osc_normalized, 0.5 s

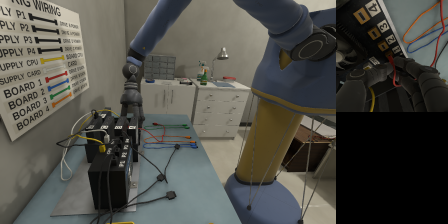R 182 -1005 870, 43 5 -90, 45 85 26, 0, tips 0 -8 175, 15 12 179, -15 4 177. Base. Camera 786 -903 1231, -91 9 -41, 7 100 7

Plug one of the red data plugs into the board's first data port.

[-0.004, 0.003, -0.001, 0.001, 0.006, -0.042, 1.00, 0.000, 0.031, -0.013, 0.000, -0.016, -0.007, 0.000, -0.023, -0.010, 0.000, 0.000, -0.001]
